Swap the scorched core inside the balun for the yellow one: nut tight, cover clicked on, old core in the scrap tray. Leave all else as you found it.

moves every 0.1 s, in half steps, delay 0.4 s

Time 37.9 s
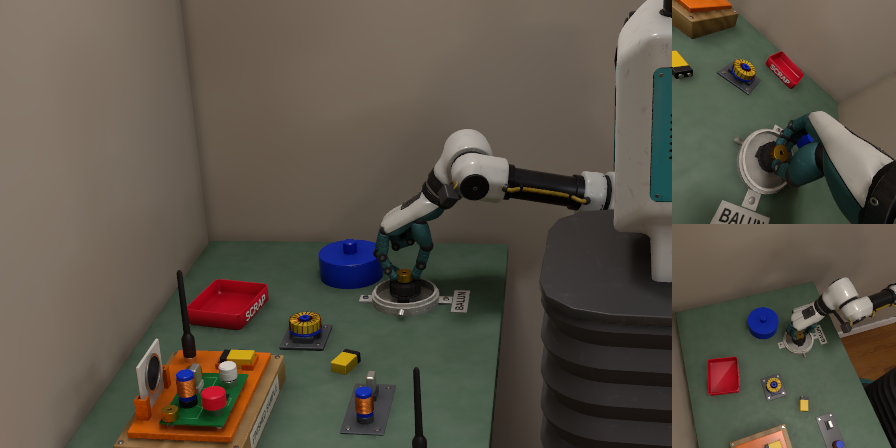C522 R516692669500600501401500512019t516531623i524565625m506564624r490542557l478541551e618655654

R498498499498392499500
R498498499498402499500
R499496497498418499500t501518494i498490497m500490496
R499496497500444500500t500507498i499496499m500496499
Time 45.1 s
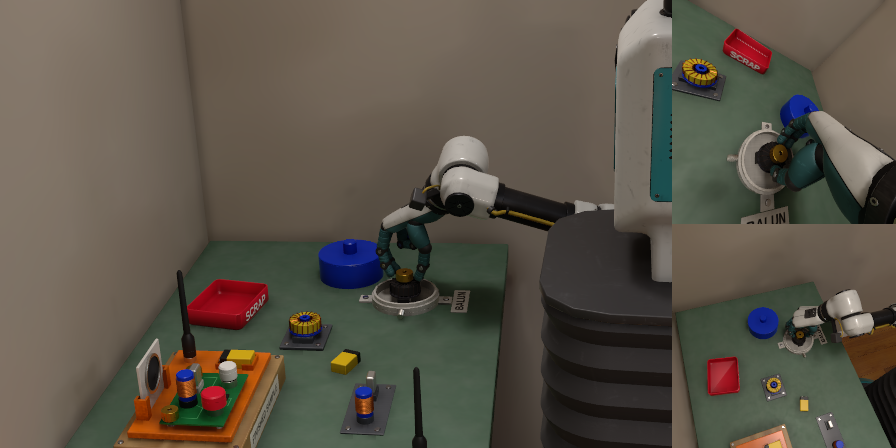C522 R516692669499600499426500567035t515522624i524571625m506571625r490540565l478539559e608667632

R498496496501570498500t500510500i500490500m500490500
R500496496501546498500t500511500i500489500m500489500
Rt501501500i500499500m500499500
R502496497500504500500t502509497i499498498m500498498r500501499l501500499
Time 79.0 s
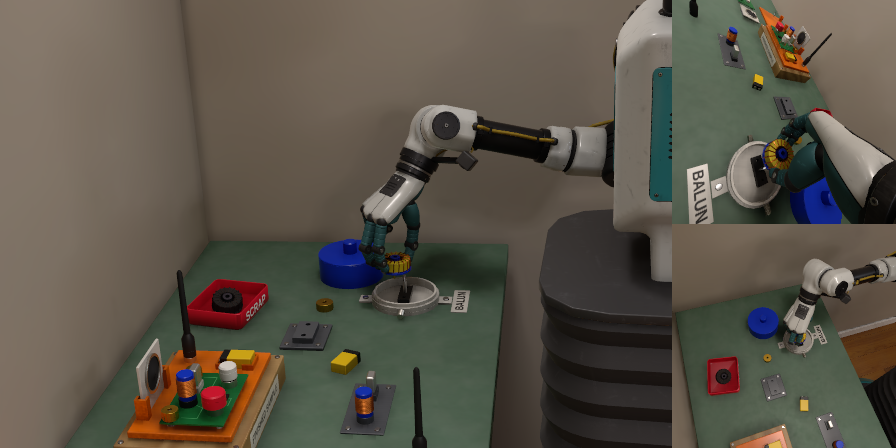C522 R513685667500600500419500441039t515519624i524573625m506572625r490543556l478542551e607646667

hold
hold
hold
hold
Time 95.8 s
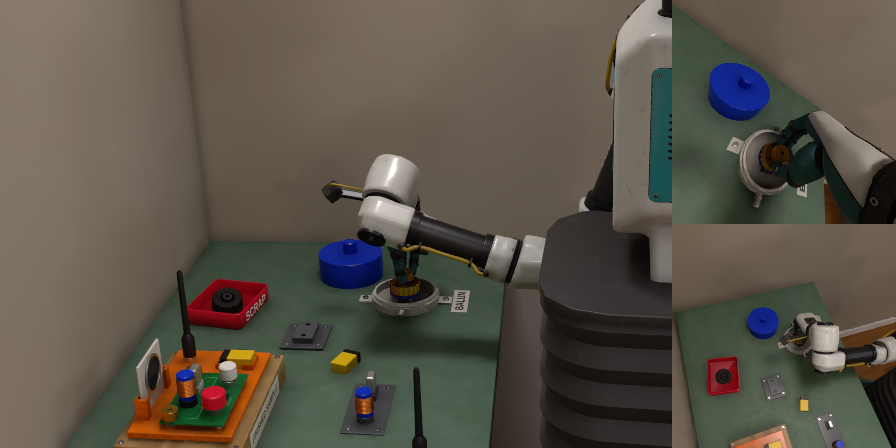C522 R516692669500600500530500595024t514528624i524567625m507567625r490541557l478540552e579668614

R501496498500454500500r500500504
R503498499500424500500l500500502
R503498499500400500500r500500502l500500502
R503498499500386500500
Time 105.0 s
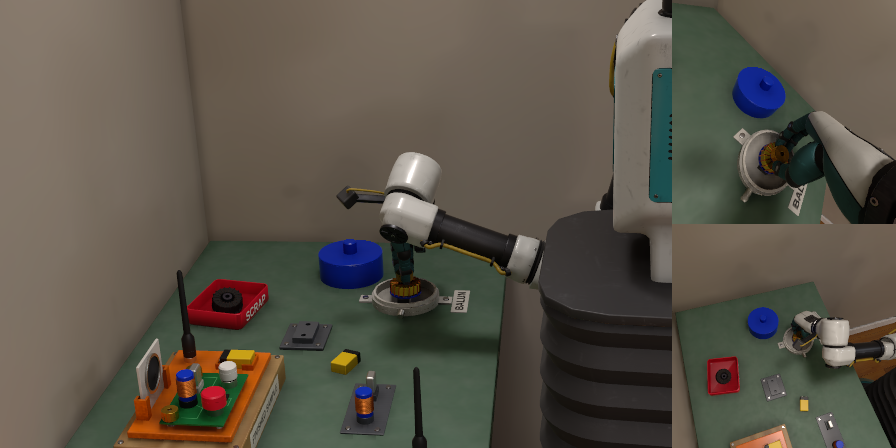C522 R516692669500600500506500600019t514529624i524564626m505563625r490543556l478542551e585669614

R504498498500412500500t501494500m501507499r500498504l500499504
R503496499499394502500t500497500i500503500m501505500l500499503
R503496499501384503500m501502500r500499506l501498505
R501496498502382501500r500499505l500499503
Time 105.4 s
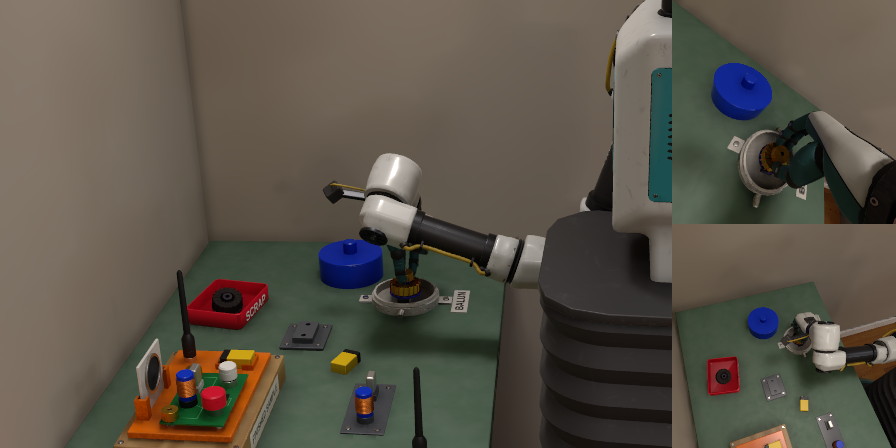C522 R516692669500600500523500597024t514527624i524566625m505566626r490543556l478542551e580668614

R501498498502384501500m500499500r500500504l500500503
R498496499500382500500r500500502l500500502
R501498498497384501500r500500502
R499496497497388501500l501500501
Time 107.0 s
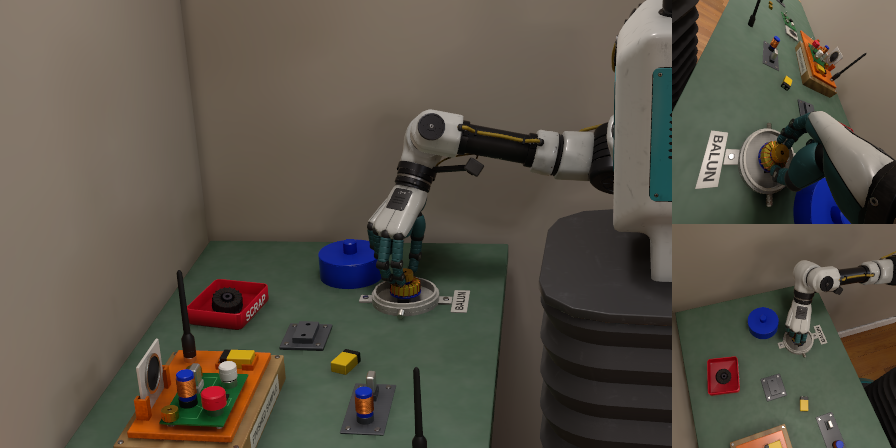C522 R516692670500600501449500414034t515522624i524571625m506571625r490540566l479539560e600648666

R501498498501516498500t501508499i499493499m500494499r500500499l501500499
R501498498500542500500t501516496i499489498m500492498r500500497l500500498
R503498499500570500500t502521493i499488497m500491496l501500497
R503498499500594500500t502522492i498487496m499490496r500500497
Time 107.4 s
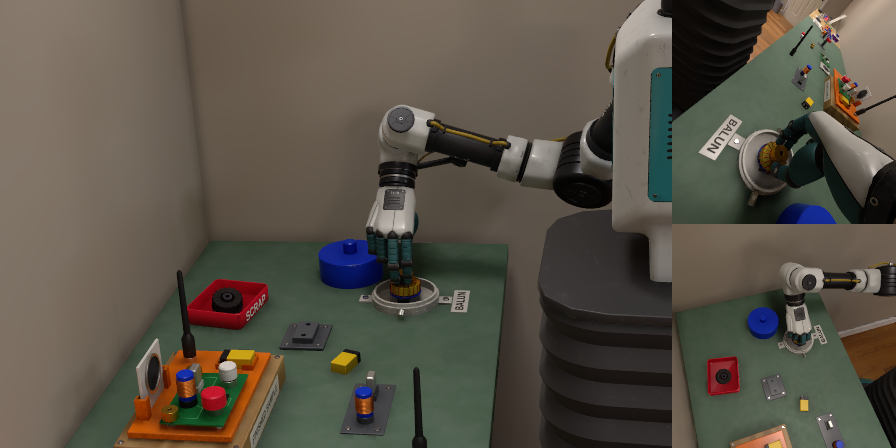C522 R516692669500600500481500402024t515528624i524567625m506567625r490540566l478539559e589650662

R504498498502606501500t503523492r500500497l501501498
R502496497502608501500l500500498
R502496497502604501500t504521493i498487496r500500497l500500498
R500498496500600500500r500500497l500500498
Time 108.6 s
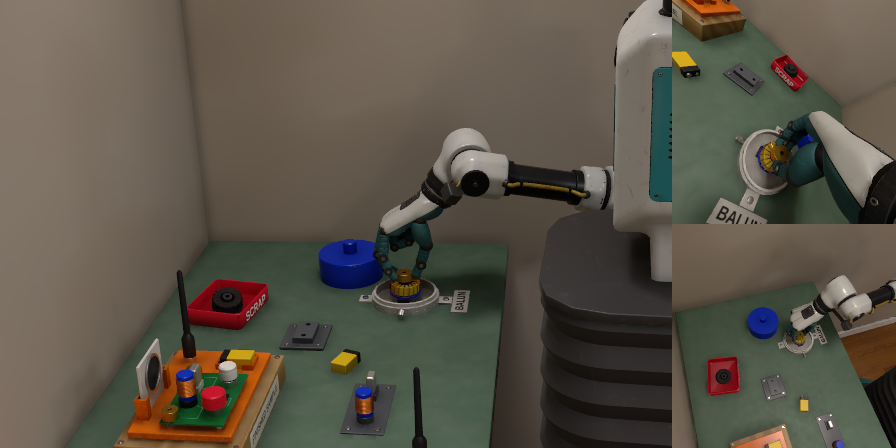C522 R516692669500600500403500523019t515530624i524564625m506564625r491541557l479540552e617658650

R498496496499616497500
R498496496501606498500
R498496496501590498500t503520493i497488496m500491496
R498496496501564498500t502509498i499495499m500496499
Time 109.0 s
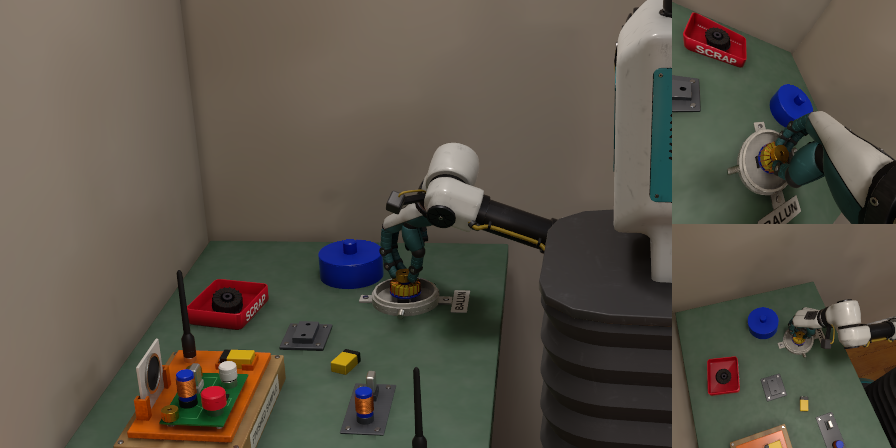C522 R516692669499600500446500584019t515530624i524564625m506563624r490541557l478541551e601670623

R498496496499538497500t500499500i500501500m500501500
R499496497499518497500t500498500i501503500m500502500
Rt501496500i500505500m500504500
R499496497500502500500t501494500i500506500m500506500r500498503l500499502
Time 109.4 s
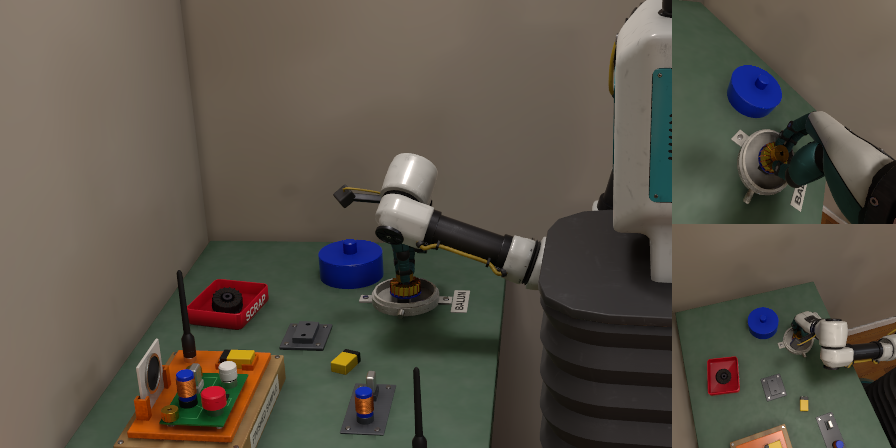C522 R516692669499600500513500599019t515530624i524564625m506563624r490543556l478541551e583669614

Rm500506500r500499504l500498505
Rt500497500i499502500m500503500r500497504l500499504
R501498498500492500500r500499505
R501498498500468500500r500500504l501500502
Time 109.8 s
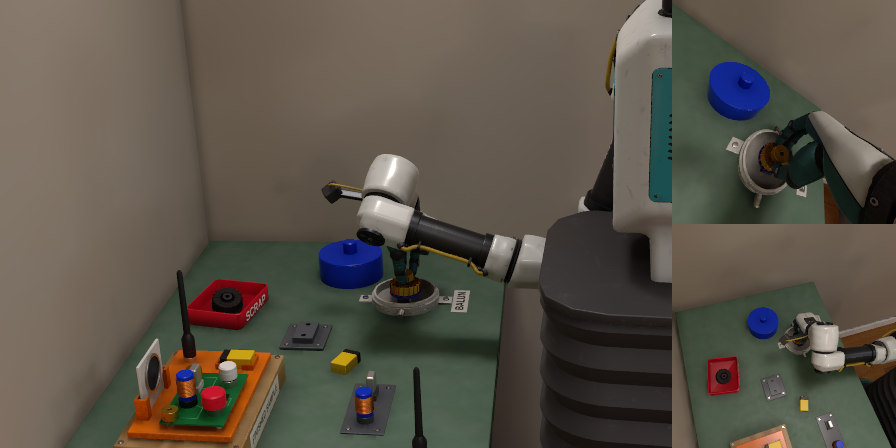C522 R516692669500600500530500595025t514527624i525567625m506566625r490543556l478541551e578668614

R502498497500438500500r500500504
R504498498500410500500l500500502
R503496499500392500500r500500502l500500502
R503496499502386501500
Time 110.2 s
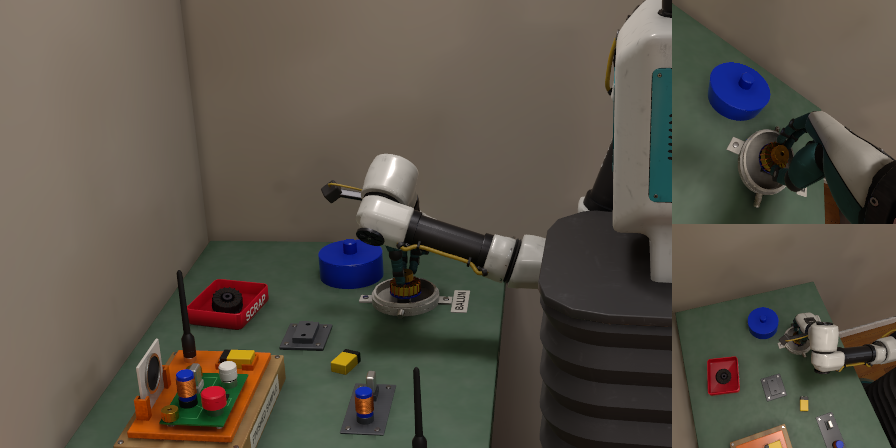C522 R516692669500600500529500596035t515522624i524572625m506572625r490540561l478540555e579668614

R501496498501382503500r500500501
R501498498499382502500l500500501
R500496500500382500500
R500496500500386500500
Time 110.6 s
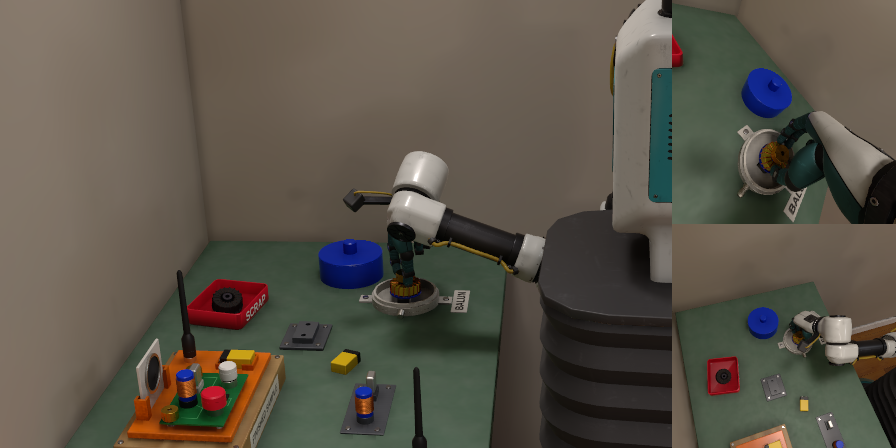C522 R516692669501600499477501597035t515522624i523572625m506571625r490540565l478540558e592670616

R499496497499390502500
R499496497497394501500
R498496499497398501500
R497498501498398499500
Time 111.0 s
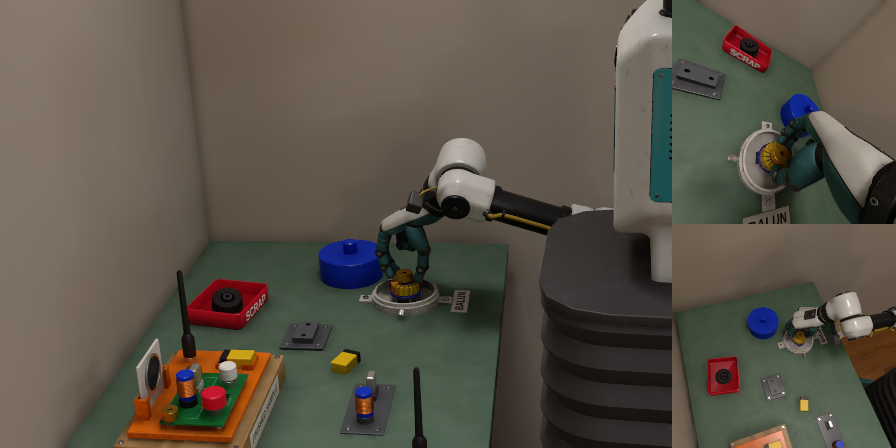C522 R516692669501600501415500552035t515522624i523572625m506571625r490540566l478540559e611665637

R497496501497400501500
R497496501498398499500
R497496501498394499500
R497496498498394499500
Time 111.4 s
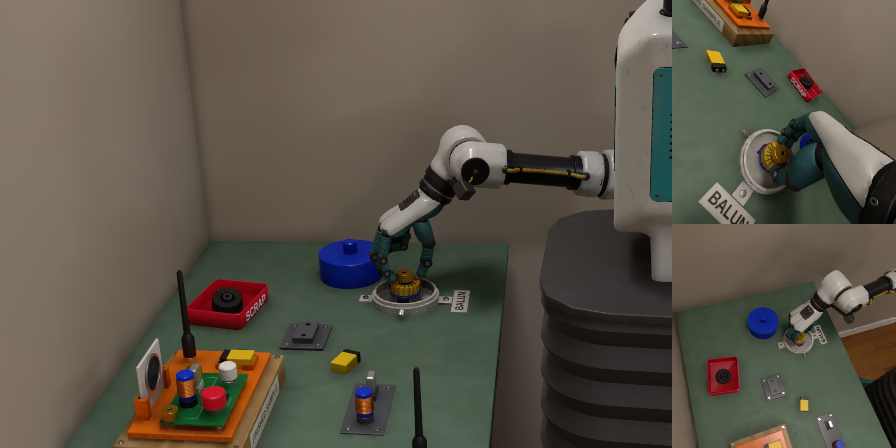C522 R516692669500600501401501483035t515522624i523572625m506571625r490540566l478540559e618649662

R498496496497406501500
R499496497498428499500t500510501i500489500m500490501
R501496498500456500500t500511501m500489501
R501496498501480498500t500503500i500498500m500499500
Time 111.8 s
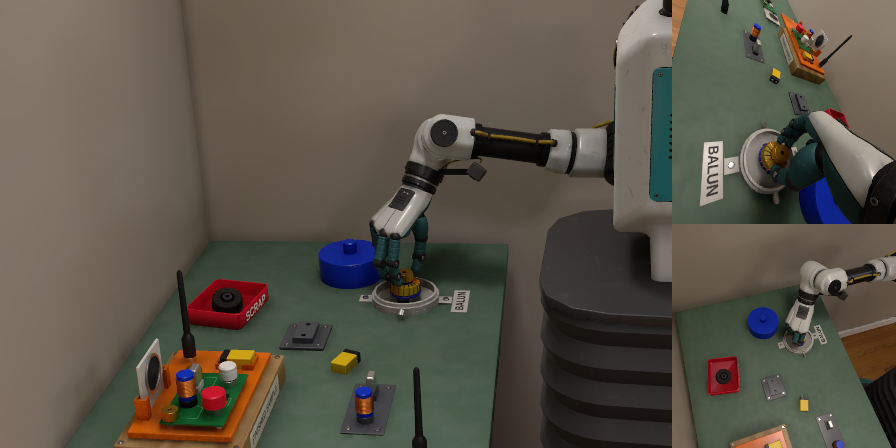C522 R516692670500600501434501425035t515522624i523572625m506571625r490540566l478540559e606646667

R501496498501498498500t501508497i499495498m500498498r500500499l501500499
R501498498501516498500t502518494i498490497m500493496r500500497l501500497
R501496498500542500500t502521493i499488496m500490496
R503496499500570500500r500500497
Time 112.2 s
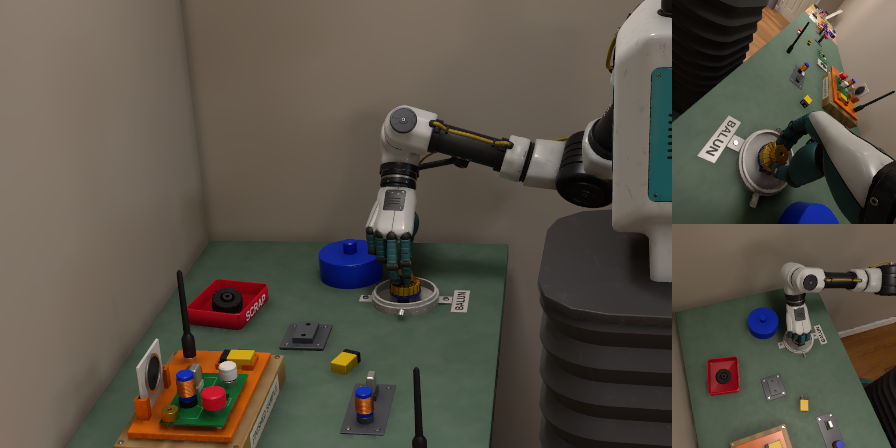C522 R516692669500600500479499402022t515528625i524565626m506564626r490540566l478540559e590650662

R503496499500594500500t502517495i498490497m499493497r500500497l500500498
R504496498502606501500t502518495i498490497m499492497l501501498
R502496497502608501500t503520494i498488497m499490497r500500497l501501498
R502496497502602501500t503522492i498486496m500489496r500500497l500501498
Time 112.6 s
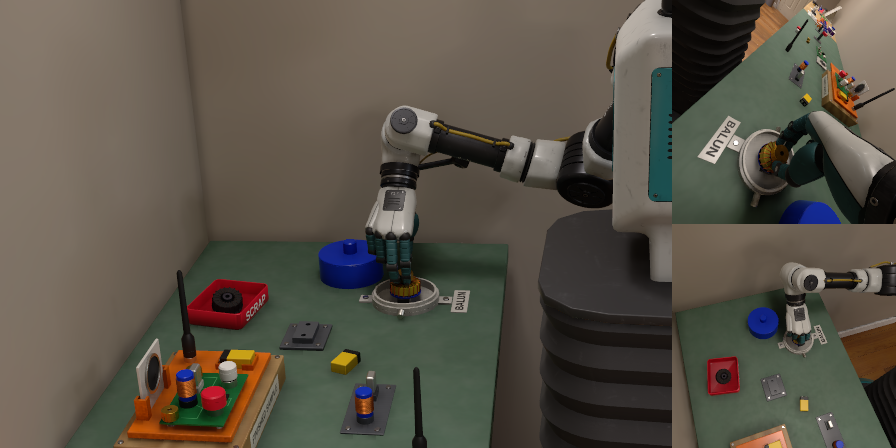C522 R516692669500600500470500405020t515529624i524565625m507564625r490540564l479540557e592649663

R499496497499602502500t504523492m500488495l500500498
R500498496500602500500i497486495r500501497l500500498
R500496496502604501500l500501498
R500496496503608499500
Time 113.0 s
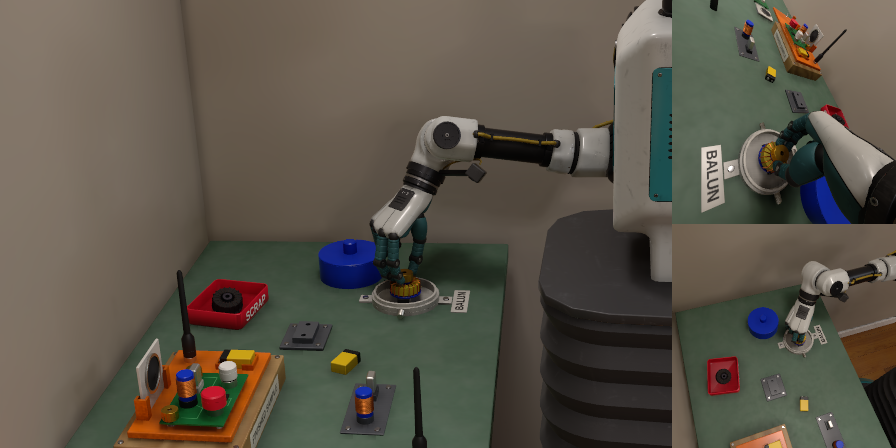C522 R516692669501600500418501442020t514530624i524565625m506564625r490540561l479540554e611645667

R499496497503612499500t505524491r499501499
R499496497501616498500
R499496497501618498500
R499496497501618498500r500502499
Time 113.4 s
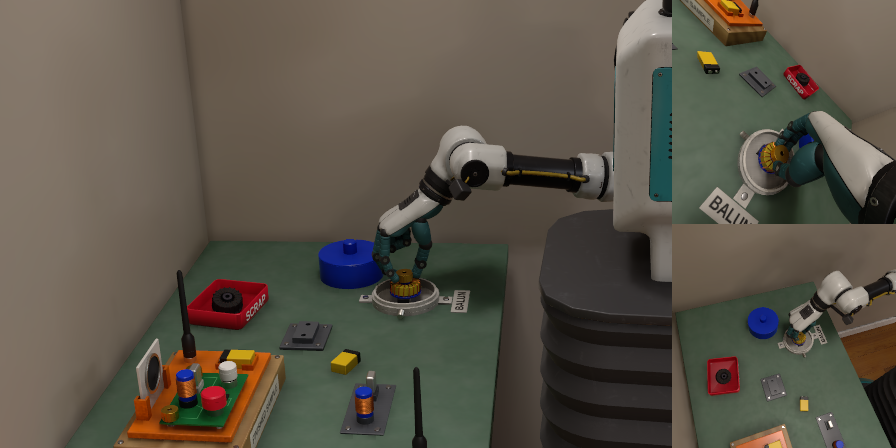C522 R516692669500600499400500506019t514530624i524564625m506564625r491541557l479541552e618654656

R498496496501618498500
R498496496501616498500
R498496496501604498500
R498496496501590498500t503522493i498488496m499490496
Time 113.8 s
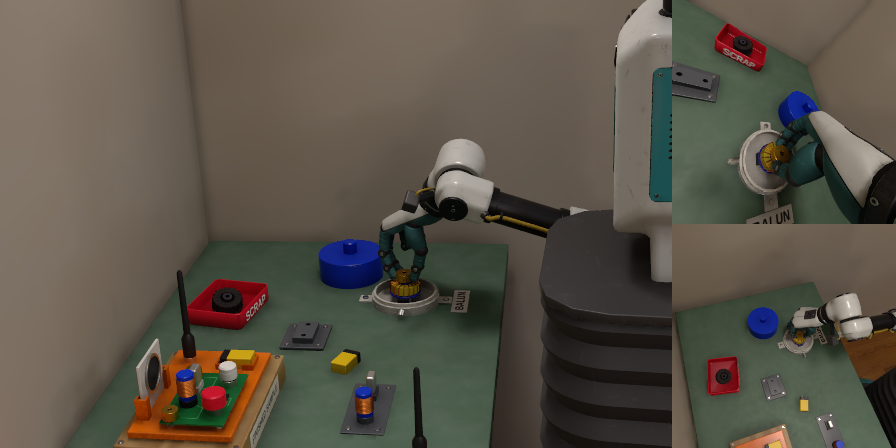C522 R516692669500600499431500572019t515530624i524564625m506563625r490542556l478542551e606668629

R498496496501562498500t501510497i499494498m500496498
R499496497501538498500t500499500i500501500m500501500
R499496497501498498500t501497500i500503500m501502500
R499496497499462497500t501496500i500505500m500504500
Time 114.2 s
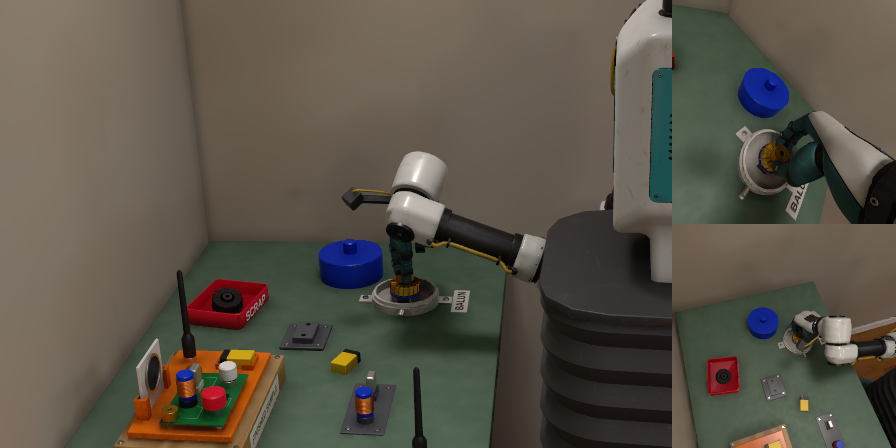C522 R516692669499600499499501600019t515530624i524564625m506563625r490543556l478542551e587669614

R502496497498424499500t502494500i500506500m500506500r500499502l500499501
R504496498500400500500m500506500r500498506l500499503
R504498498500388500500t500498500i500502500m500503500r500499504l500499503
R503496499502384501500r500497504l501498506
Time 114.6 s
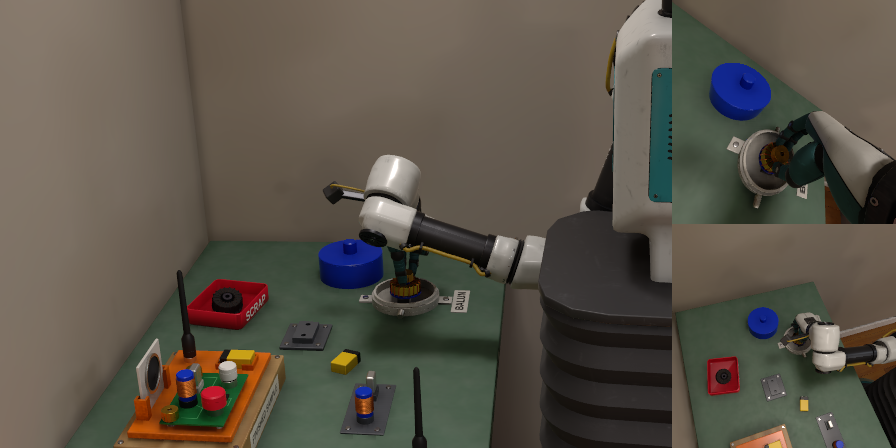C522 R516692669500600500526500596024t513527624i524566625m506565625r490543556l478542551e580668614

R500496500499384502500r500498504l500499503
R500496500499384502500l500500503
R499498497500384500500l500500502
R499498497500386500500r500500502
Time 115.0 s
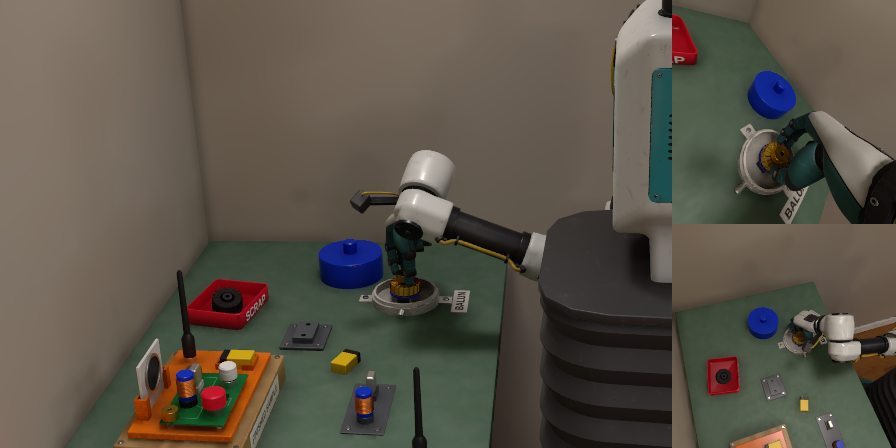C522 R516692669501600500467500595035t515522624i524571625m506572625r490541560l478541554e594670617

R499498497497390501500
R500496500497394501500r500501501l501500501
R500496500497398501500r500501501
R497496501498398499500
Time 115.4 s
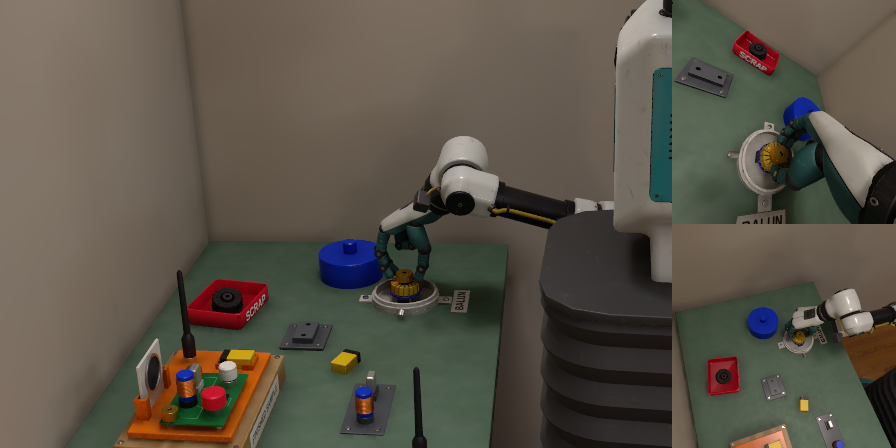C522 R516692669500600501410500544034t515522624i524571625m506572625r490539564l478540558e613664640

R497496501498398499500
R497496501497396501500
R498496499497394501500
R497496498499400502500
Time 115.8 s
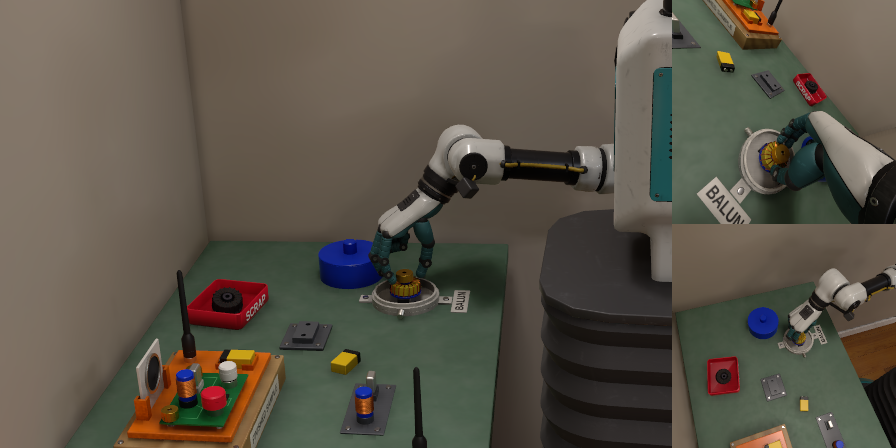C522 R516692669500600501403501475034t515522624i524571625m506572625r490540566l479539559e617647664

R498496496500416500500t500504500i500495500m500496500
R499496497501444498500i500496500
R501496498501466498500t501509498i499495499m500496499r500500499l500500499
Rt500504500i500495500m500496500r499500500l500499500
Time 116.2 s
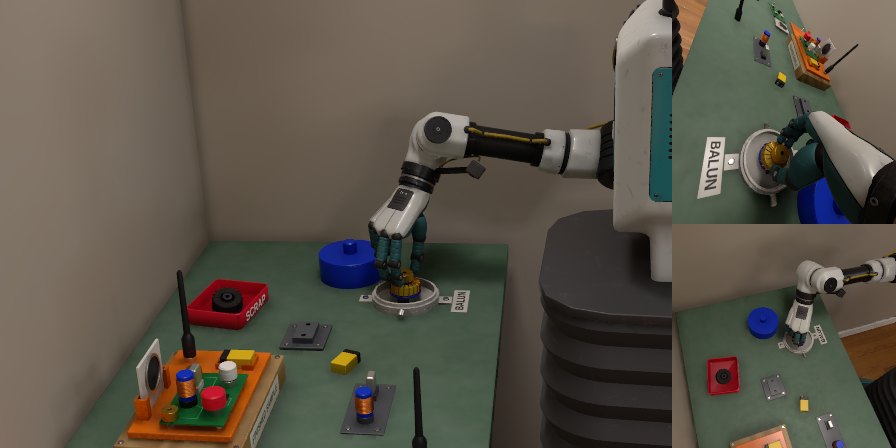C522 R516692670500600500441500419034t515522624i524571625m506572625r490540566l479539559e603647666

R501496498500496500500t500499500m500496500
Rt500497501i500501500r500500501l500500501
Rm500496500
R501498498m500498500
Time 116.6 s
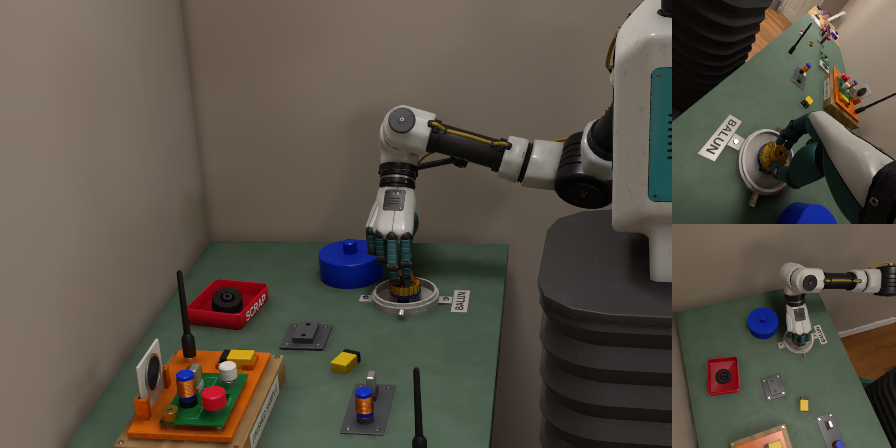C522 R516692669500600500480500402026t515527624i524567625m506568625r490540566l479539559e589650662

R501498498500514500500t501510498i499493499m500497499r500500499l500500499
R503498499500542500500t502520494i499488497m500493496r500500497l501500497
R504498500501574498500t502522493i499487497m500491496
R504496500500598500500t503521493i498487496m499490496r500500497l501500497
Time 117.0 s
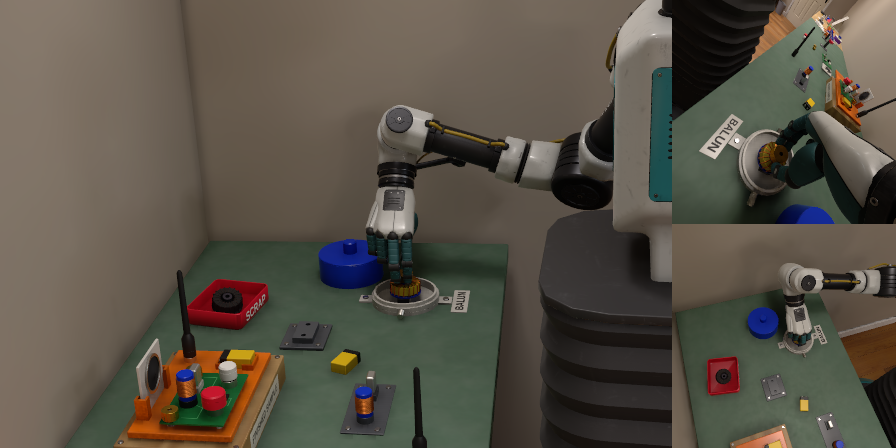C522 R516692669500600500482500402025t515525624i524567625m506565625r490540566l479539560e588650662

R504496498500608500500t503521493m499489496r500500497l501500497
R504496498500608500500r500500497
R502496497502604501500i498486496m500489495r500500497l500500498
R502496497502602501500t504521493r500500497l500500498
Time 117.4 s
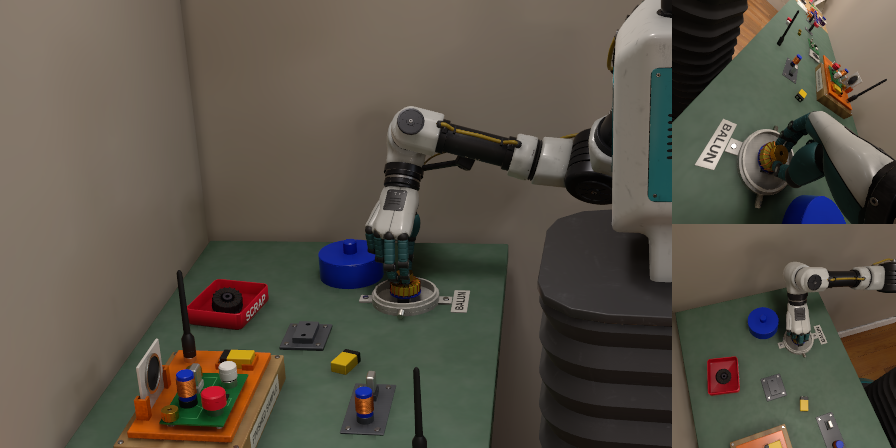C522 R516692669500600500459500409020t515529624i524565625m507564624r490540564l479539558e596648664

R500496496502602501500
R500496496500602500500r500501498l500501498
R500496496502606501500
R500496496502612501500
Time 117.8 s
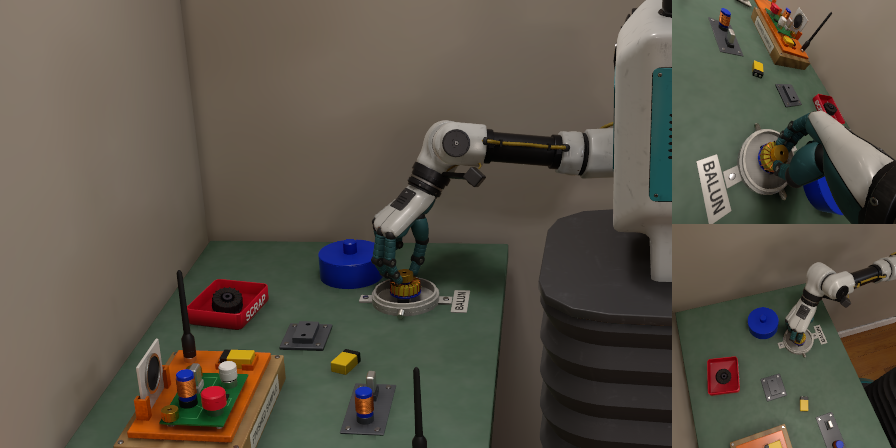C522 R516692669501600500410501457020t514530624i524565625m506563625r490540561l479539555e614645666

R500496496503616499500r499501499l500501499
R499496494501618498500
R499496494501618498500
R499496494501618498500m499490496r500501499l500501499
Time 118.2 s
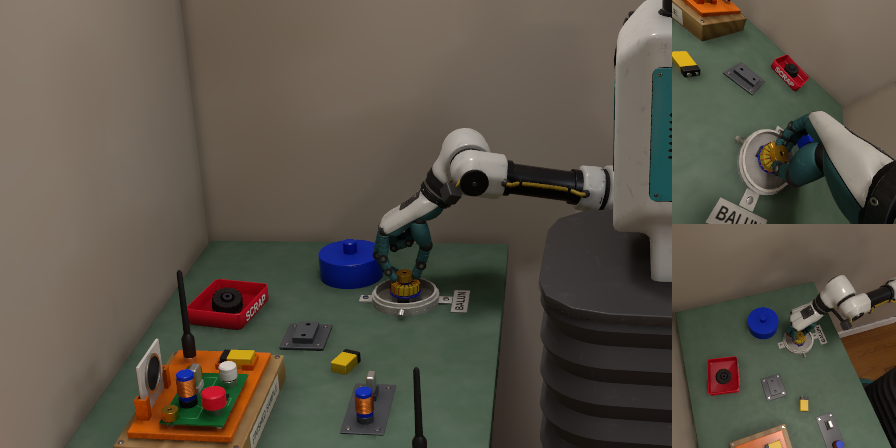C522 R516692669500600499403500523019t515529624i524564625m506563624r490540558l479540552e617658650

R498496496501616498500
R498496496501606498500
R498496496501588498500t504520494i498488496m500491497r500501499
R498496496501564498500t502509498i499495499m500496499
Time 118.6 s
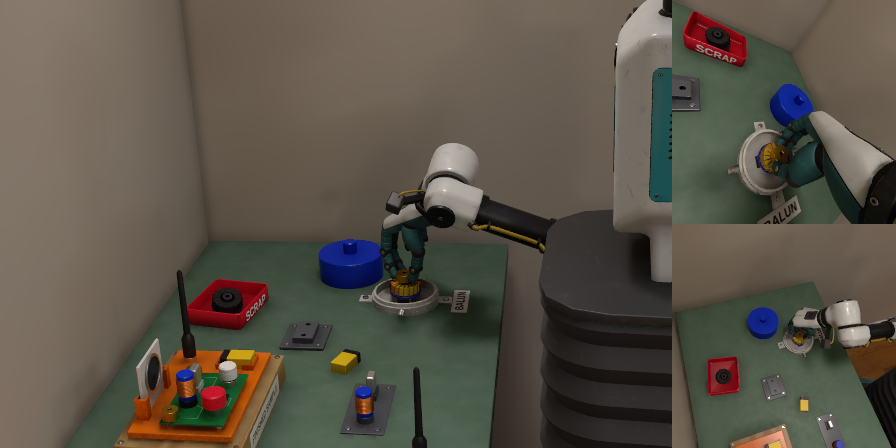C522 R516692669500600499446500584019t515529624i524564625m506563624r490541557l478541551e601670623

R498496496500538500500t500499500i500501500m500501500r500499500
R498496496500500500500t500498500i500503500m500503500r500499501
R499496497500460500500t501496500i500505500m500504500
R502498497500424500500t501494500i500507500m500506500r500500503l500499503
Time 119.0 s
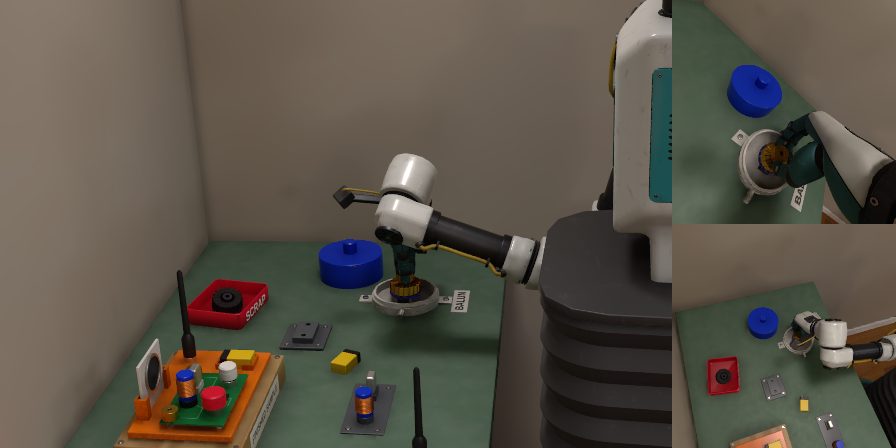C522 R516692669500600500513500599019t514529624i524564625m505563625r490542556l478542551e583669614

R504498498500402500500t501495500i500504500m501506500r500499504
R503496499500390500500t500498500m501503500r500499507l501498506
R502496501500384500500l500499503
R500496500500382500500r500500504l500500503
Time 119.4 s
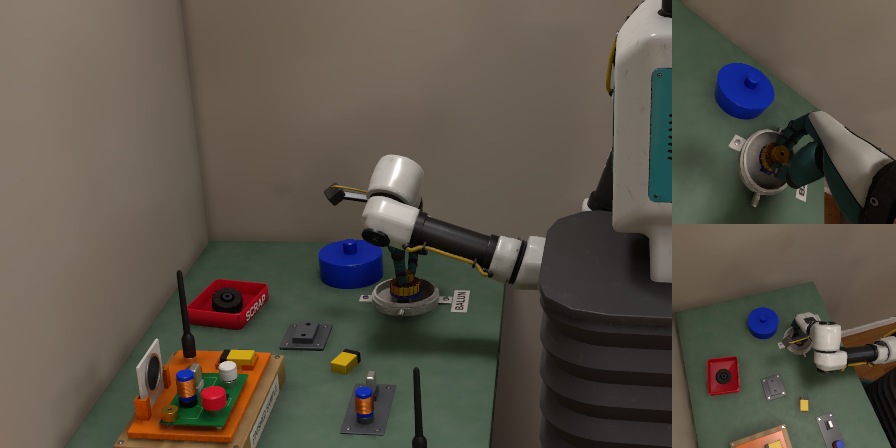C522 R516692669500600500518500598026t514527624i524567626m505567625r490541556l478542551e582668614

R501496498499384502500r500500502l500500502
R499496497499384502500r500500502
R501496498499388502500
R499498497500390500500l501500501
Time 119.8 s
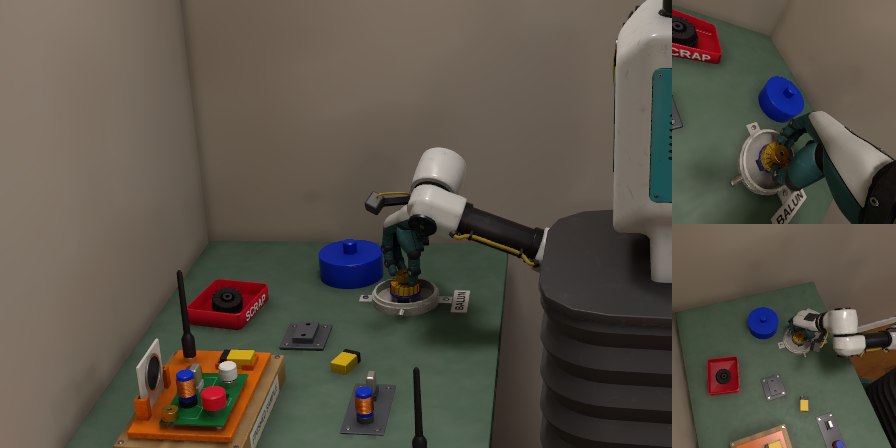C522 R516692669501600500450500587034t515522624i524571626m506572625r490540563l478540556e599670621

R498496499497396501500
R498496499497398501500
R499496502498400499500l500499501
R497498501500398500500
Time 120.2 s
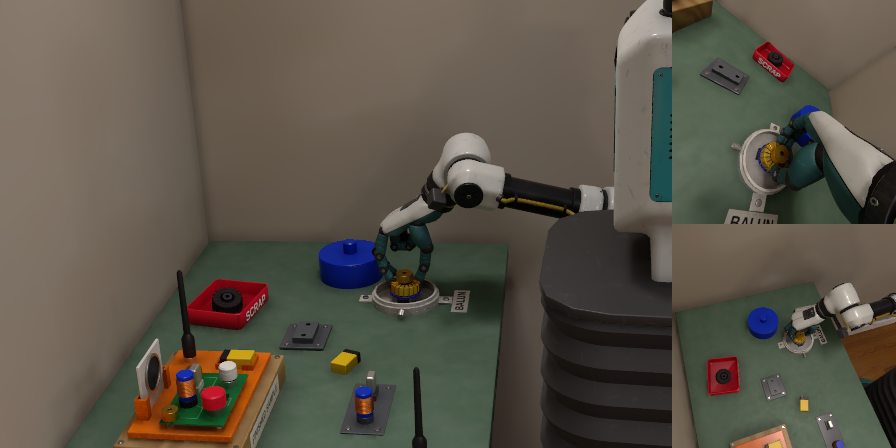C522 R516692669500600501404500527034t515522624i524571626m506571625r490540566l478540558e616659648

R497496501498394499500
R497496498497394501500
R497494498497402501500
R498496496498416499500t500504500i499494500m500496500
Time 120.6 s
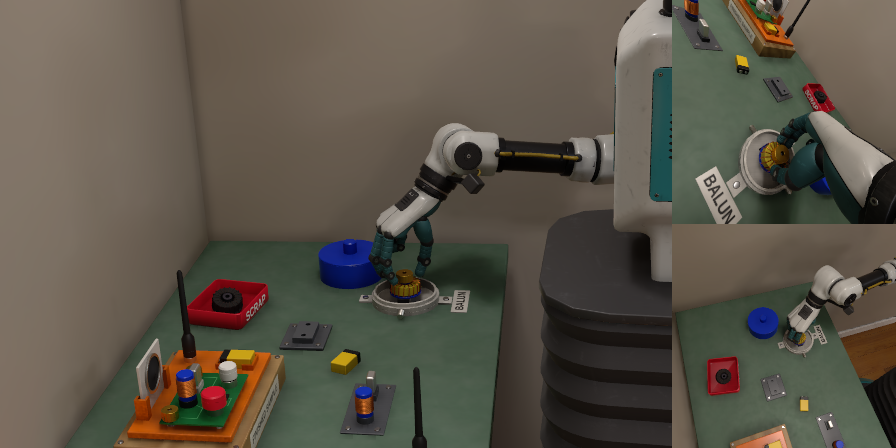C522 R516692669500600501409501459034t515522624i524571626m506571625r490540566l479539559e616646666

R499496497501442498500i499496500m500497500
R501496498501466498500t501509499i499495499m500496499r500500499l500500499
R503496499501490498500t500503500i500494499m500495500r499500500l501500500
R503496499500506500500t500498500i500495500
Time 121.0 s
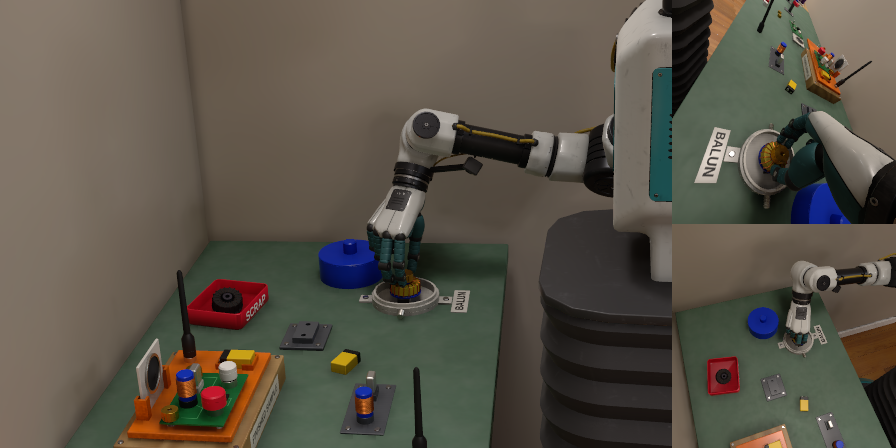C522 R516692669499600500455500411034t515522624i524571626m506571625r490540566l479539560e598648665

R503498499500530500500i500501500r500500501l500500501
R503498499500554500500t500498500m500496500
R502498501501584498500t501510498i499494498m500496498r500500499l500500499
R503498499500602500500t502520495i499489497m499492496r500500497l501500497
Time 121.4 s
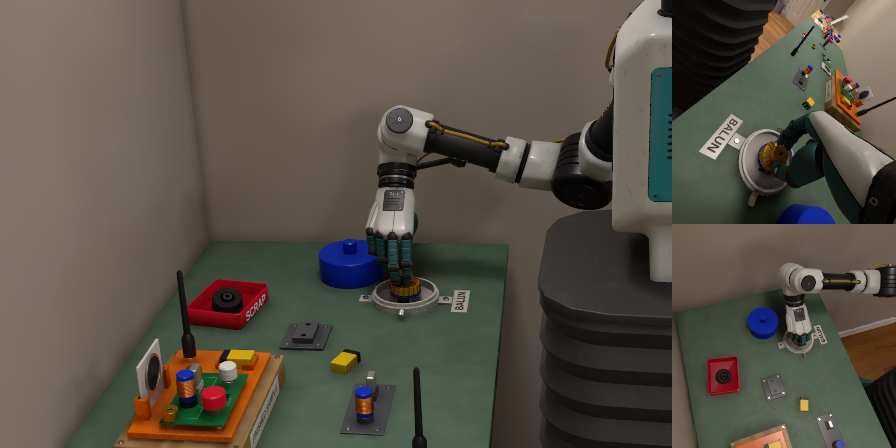C522 R516692669500600500481500402024t515528624i523566625m506566625r490540566l479539559e588650662

R503496499500610500500t503525492i498486496m499488495
R502496497501606503500r500500497l501501497
R500496496502604501500i498486496m500488495r500500497
R500496496502600501500t503521493r500500497l501501498
